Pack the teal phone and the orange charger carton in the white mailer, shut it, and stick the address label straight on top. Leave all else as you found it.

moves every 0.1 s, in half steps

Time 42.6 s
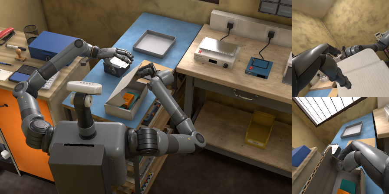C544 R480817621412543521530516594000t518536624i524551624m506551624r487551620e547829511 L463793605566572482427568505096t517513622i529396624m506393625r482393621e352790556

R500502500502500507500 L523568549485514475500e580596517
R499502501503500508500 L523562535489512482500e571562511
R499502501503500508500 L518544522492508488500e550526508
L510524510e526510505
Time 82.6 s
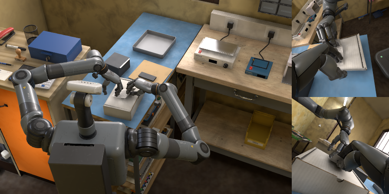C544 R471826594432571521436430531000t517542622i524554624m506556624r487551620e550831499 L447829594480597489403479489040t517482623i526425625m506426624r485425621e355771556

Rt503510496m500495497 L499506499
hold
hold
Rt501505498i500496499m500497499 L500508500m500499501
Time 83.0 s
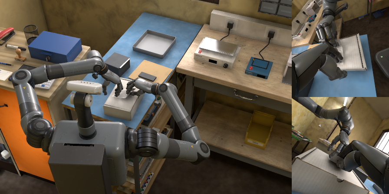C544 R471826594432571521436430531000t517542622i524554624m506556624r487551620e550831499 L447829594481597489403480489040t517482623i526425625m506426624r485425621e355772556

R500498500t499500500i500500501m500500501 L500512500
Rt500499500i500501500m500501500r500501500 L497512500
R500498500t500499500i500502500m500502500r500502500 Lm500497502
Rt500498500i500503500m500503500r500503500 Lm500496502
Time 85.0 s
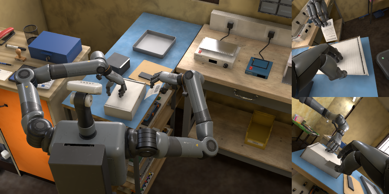C544 R505816591445582519423442526024t517526624i525567624m506567624r486567621e558820496 L452829592481598490403480489040t517482623i526425624m506426624r485425621e358771557

R499502501 L499512499499500501500
L500502497
L504492496
L518494492m500495502
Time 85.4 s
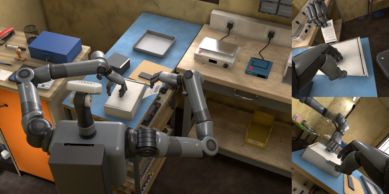C544 R505816591446582518422443526024t517527624i525567624m506567624r486567621e558819496 L453829592481597489403479489042t517482623i526425624m506422625r485425621e358771557

L528500490m500498501
Rt500500499 L524510492m500502499
L511518497m500503499
L501516499
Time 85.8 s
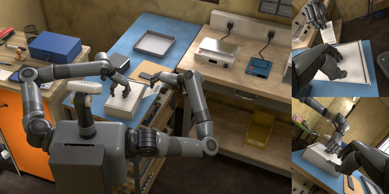C544 R505816591446582518422443526023t517527623i525567624m506567624r486567621e558819496 L457830591481598490403480489039t517482623i526426624m506427623r485425621e361771558

L497510497
L500500497
L504492496m500497501
L519492491m500497501
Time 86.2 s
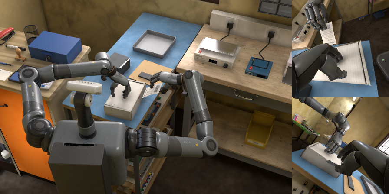C544 R505816591446582518422443526024t517527623i525567624m506567624r486567621e558819496 L458829590480597489403479489040t517482623i526425624m506425624r485425621e362771558

L531498490
Rt500500501 L524510492m500501500e521498506
L511518497m500501500
L501516499
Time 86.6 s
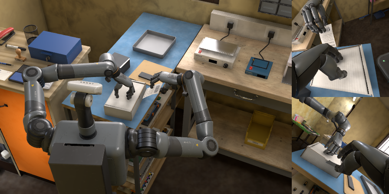C544 R505816591446582518422443526024t517527624i525567624m506567624r486567621e558819496 L463830589481598490403480489039t517482623i526426624m506427623r485425621e366771560

L497510497
L500500497m500497501
L506492497m500497502
L518492492m500496502
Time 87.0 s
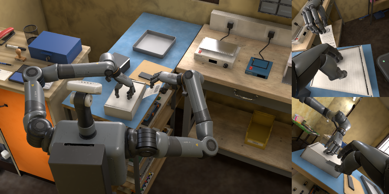C544 R505816591446582518422443526024t517527624i525567624m506567624r486567621e558820496 L463829588480597489403479489040t517482623i526425624m506425625r485425621e366771560

L528498490m500499500
L522510493
Rt500499499 L511518497m500501499
L501516499
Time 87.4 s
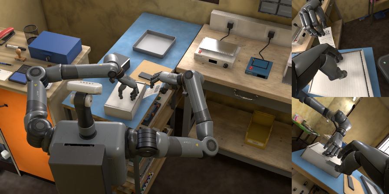C544 R505816591446582518422443526024t517527624i525567624m506567624r486567621e558819496 L468830587481598490403480489039t517482623i526426624m506427623r485426621e370771561

L499512501
L503506511m500497502
L508502524i500498501m500496502
L503502535
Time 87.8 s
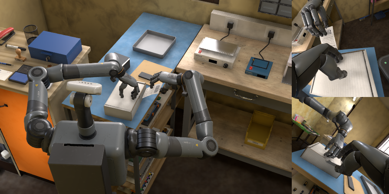C544 R505816591446582518422443526025t517526623i525567624m506567624r486567621e558819496 L469830590481598489403480489039t517482623i526425625m506427624r485425621e371772561

L489502539m500495502e509502503
Rt500501501 L470502532e489498498
L454502523m500496502e474498495
L447504519i500501500
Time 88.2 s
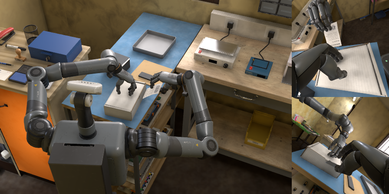C544 R505816591446582518422443526024t517526624i525567624m506567624r486567621e558819496 L463829596481598489403480489042t517482623i526424625m506423625r485425621e370772561

L445506518
L445506518
L444506516m500501500
L447506516
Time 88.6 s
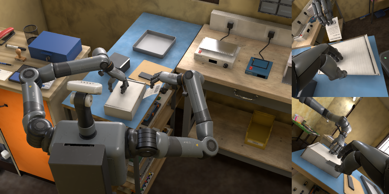C544 R505816591446582518422443526024t517527624i525567624m506567624r486567621e558819496 L453829599481598490403480489042t517482623i526425625m506422625r485425621e362773559

L455506513m500502499
L472506510m500502500
Lm500502500
hold
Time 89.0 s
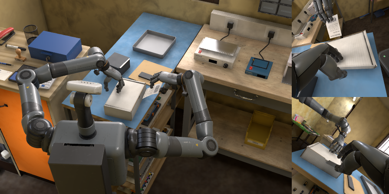C544 R505816591446582518422443526024t517527624i525567624m506567624r486567621e558819496 L448829601481598489403480489041t517482623i526425625m506424624r485425621e359773558

Rt500500499
hold
Rt500499499
R499500501t500499500
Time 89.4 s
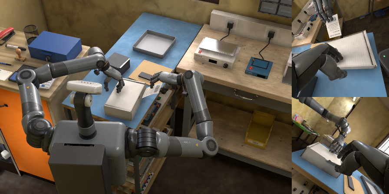C544 R505816591446582518422443526024t517526623i525567624m506567624r486567621e558819496 L448829601481598489403480489040t517482623i526425625m506425624r485425621e359773558

hold
R499502501
hold
Lm500501501
hold
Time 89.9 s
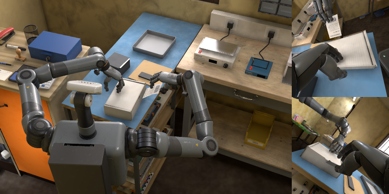C544 R505816591446582518422443526024t517526623i525567624m506567624r486567621e558819496 L449829601481598489403480489040t517482623i526425625m506425624r485425621e359773558

Rt500493500i501507500m500507500r499507500 L494494500t500505500i501494500m500495501r499494500
Rt500486500i501512500m500512500r499512500 L492476500t500511500i501489499m500487500r499489500e498482496
Rt501478499i502517500m500517500r499513501 L486456498t500514500i501486499m500484499r499486500
R500498500t501474498i502517500m500517500r499515501 L480440489i501490500m500489499
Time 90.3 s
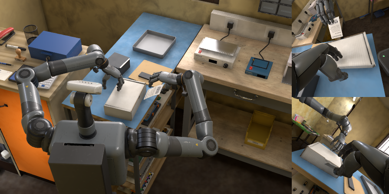C544 R504817591446582518422443526048t517513623i526578625m506578624r485578621e558820497 L447824601480597489403479489060t517491624i527415625m506414625r484415621e358770557

Rt501479498r499512500 L465440473m500496500
Rt500486498 L446448458
Rt500494499 L436460449
Rt499499500 L437466447
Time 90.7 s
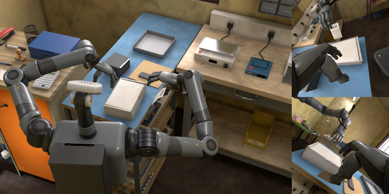C544 R505816591446582518422443526081t517492621i527589624m506590624r484589621e558820497 L436813593480597490403479488070t517496623i528410625m506410625r484410621e347766550

Rt499503501 L447472454e449482458
Rt499506501 L460478466e463484466
Rt500507501 L477486478
Rt500507501
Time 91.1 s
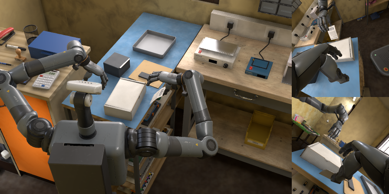C544 R504816591446582518422443526076t517497622i527590624m506590624r484590621e558819497 L427808585480597490403479488070t517496623i528410625m506410625r484410621e338763543

Rt500506501 L497500500
Rt500505501
L500500500
Rt500503500
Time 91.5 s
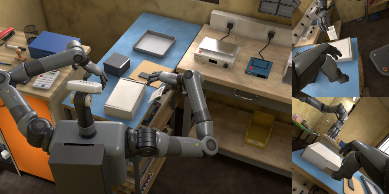C544 R505816591446582518422443526070t517504624i527590624m506590624r484590621e558819497 L427808585480597489403479489070t517496623i528410625m506410625r484410621e338763543

hold
R501498499t500501500
hold
Rt500499500
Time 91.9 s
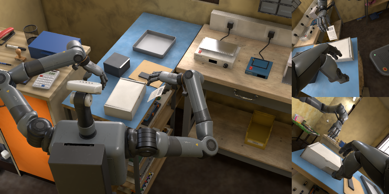C544 R505816591446582518422443526068t517505623i527590624m506590624r484590621e558819496 L427808585480597489403479489070t517496623i528410625m506410625r484410621e338763543

hold
Rt500499500
Rt500501500i500496500m500497500r500497500
R500490500t500501500i499494500m500495500r500495500
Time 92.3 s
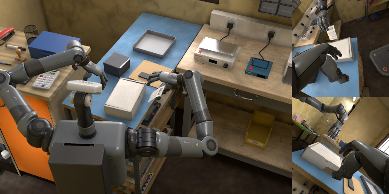C544 R505816591446582518422443526068t517505623i527589624m506589624r484589621e558819496 L427808585480597489403479489070t517496623i528410625m506410625r484410621e338763543

R499482499i499494500
R499478499i499494500m500495500r500495500
R500476500i499494500m500495500r500495500
R500476500m500495500r500495500e506486505
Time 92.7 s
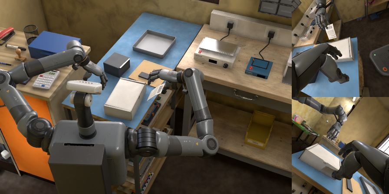C544 R505812591446582518422443526060t517506623i527581624m506583624r484583621e558818497 L427808585480597489403479489070t517496623i528410625m506410625r484410621e338763543

R500478500i500495500m500495500r500495500e506486503
R500478500i500495500m500495500r500495500
R499476499i500495500m500496500r500495500
R494478500i500496500m500496500r500495500
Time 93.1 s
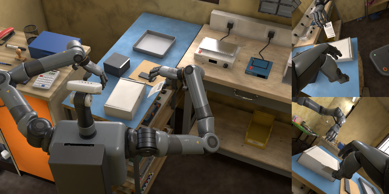C544 R505807591446582518422443526054t517506623i526575624m506577624r485577621e559815498 L427808585480597489403479489070t517496623i528410625m506410625r484410621e338763543

R489482500i500496500m500496500r500495500
R480486504500500503500i500496500m500496500r500495500
R472492504500502506500i500496500m500496500r500495500
R463496504500502506500i500496500m500496500r500495500
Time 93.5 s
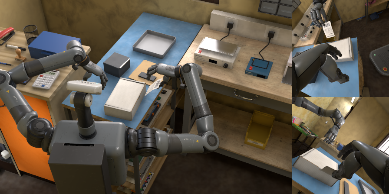C544 R500804592444581518424441527049t517506623i526570624m506572624r485571621e559815500 L427808585480597489403479489070t517496623i528410625m506410625r484410621e338763543

R459502503500502506500i500496500m500496500r500495500
R458504504500502506500i500496500m500496500r500495500
R456504506500502506500i500496500m500496500r500495500e496504507
R456504506500502506500i500496500m500496500r500495500e496504507
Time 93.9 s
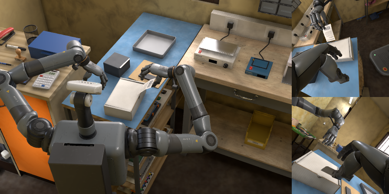C544 R491804593441579519426438528044t517506623i525565624m506567624r486564621e558816501 L427808585480597489403479489070t517496623i528410625m506410625r484410621e338763543

R458504504500502506500i500496500m500496500r500495500e495506509
R456504503499502507500i500496500m500496500r500495500e495506509
R456502506499502507500i500496500m500496500r500495500
R456502506500502506500i500495500m500496500r500494500
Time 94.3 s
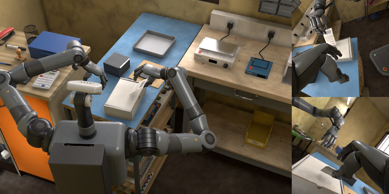C544 R482805594438576519430435529039t517506623i525560625m506562624r486558621e557818504 L427808585480597489403479489070t517496623i528410625m506410625r484410621e338763543

R458504504500502506500i500495500m500496500r500494500
R458506504500502506500i500495500m500496500r500495500
R456504503500502506500i500495500m500496500
R458504504500502506500i500495500m500496500
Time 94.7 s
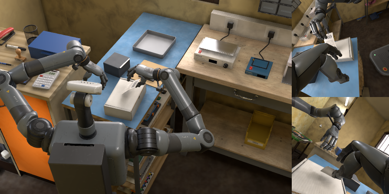C544 R472806595435573520433432530034t517506623i524555625m506557624r487552621e555820506 L427808585480597489403479489070t517496623i528410625m506410625r484410621e338763543

R456504506500502506500m500496500
R458502504500502506500m500496500
R463502504499502504500t500511500i500498499m500501500r500496500
R479502502t500516499i500496498m500500499
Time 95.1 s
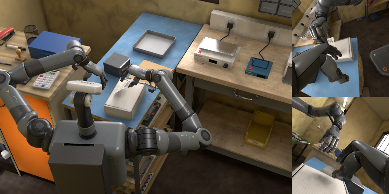C544 R463806596433571520436430532028t517508624i524551625m506553624r487551621e553821509 L427808585480597489403479489070t517496623i528410625m506410625r484410621e338763543

R492502500t501520498i500494497m500499498
R499500499501500501500t501517498i499493498m500497499
Ri500495498m500498499
Rt500510498i499493498m500494499
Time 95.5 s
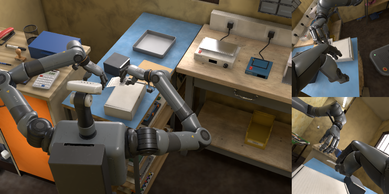C544 R462807596432571520436430531003t518529622i523544622m506552623r487548621e552822510 L427808585480597489403479489070t517496623i528410625m506410625r484410621e338763543

Rt500508498m500493499
hold
Rt501509498m500495500
Rt501510498
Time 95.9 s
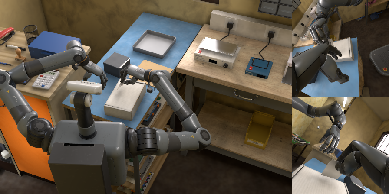C544 R462807596432571521436430531000t517530622i523542622m506546623r487548621e552822510 L427808585480597489403479489070t517496623i528410625m506410625r484410621e338763543

hold
Rt501511498
R499498501 L501500501
R495494506489502503500e503488508 L512506505
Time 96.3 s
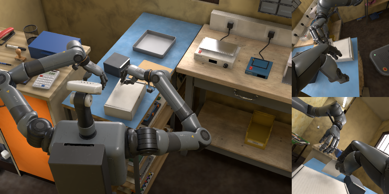C544 R462806596432571521436430531000t518531622i523543622m506546624r487548621e552821510 L427808585480597489403479489070t517496623i528410625m506410625r484410621e338763543

R490492507479502508500i500494497e501484514 L523516510
R495506506482500508500 L535524516
R501526501490500505500 L543528521
R511536497 L548532522
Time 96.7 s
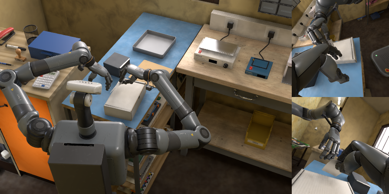C544 R461808597429569513440431540000t518532622i523544623m506546624r487548621e552821511 L434813589480597489403479489070t517496623i528410625m506410625r484410621e344765548

R520536494 L548532522
R524536492 L539528517
R524538492 L529524513
R524538492499500499500 L522522509e522502512
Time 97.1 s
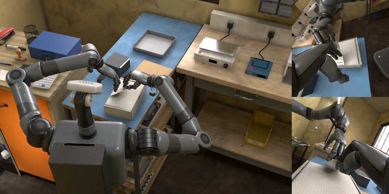C544 R465816596429569513440431540000t518532622i523544623m506546624r487548621e552825506 L443819592480597489403479489070t517496623i528410625m506410625r484410621e351768553

R522536493 L517522508
R518534495 L514522505
R513530495 L511526502
R506518497m500496498 L509524503
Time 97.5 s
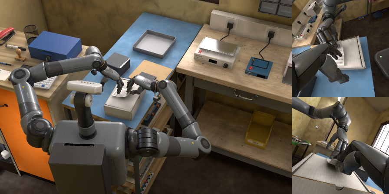C544 R470824595429569513440431541000t518532622i523544623m506546624r487548621e552828502 L446824594480597489403479489070t517496623i528410625m506410625r484410621e354769555

L509520503
R500500500 L507512501
hold
hold
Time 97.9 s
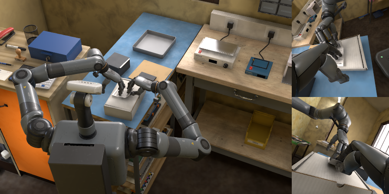C544 R470824595429570513440431541000t518532622i523544623m506545624r487548621e552828502 L448827594480597489403479489070t517496623i528410625m506410625r484410621e356770556

hold
L484490499t500493500i500504500m500505500r500505500
R497496500 L472478498t500488500i499509500m500510500r501511500
R490484502 L460466493t500487500i499511500m500512500r501512500
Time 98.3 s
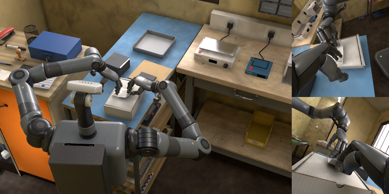C544 R469824595429570512440431541000t518532622i523544623m506545624r487548621e552828502 L444824594480597489403479489056t517488623i527416625m506417625r484417621e353770555

R483472503 L453458486t500496500i499511500m500510500r501510500
R479464505e505480521 L450458478t500497500i500505500
R478462507 L454462471t500498500i500504500
R476460508 L465470473t500497500e468484473
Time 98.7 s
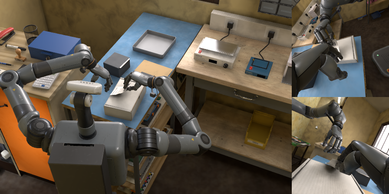C544 R465817596429570512439432541000t518532622i523544623m506545624r487548621e552825506 L434816590480597489403479489044t517484624i526423625m506424625r485424621e344767549

R475462507 L475478483t500499500i500503500m500501500e478486480
R478464507503498500500 L488490492t500493499i500505499m500503499e488494489
R480464506506496500500 Lt500499500i500501500m500501500e497498497
R487466505507494498500 L500500500i500499500
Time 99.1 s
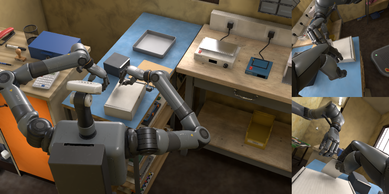C544 R460808597429570513438431537000t518532622i523544623m506545624r487548621e551821511 L431814587480597489403479489037t517480623i526427625m506426625r485425621e341765546

R493472502507492498500 Lm500499500
R497482500506494500500 Lt500501500
R499492499
hold
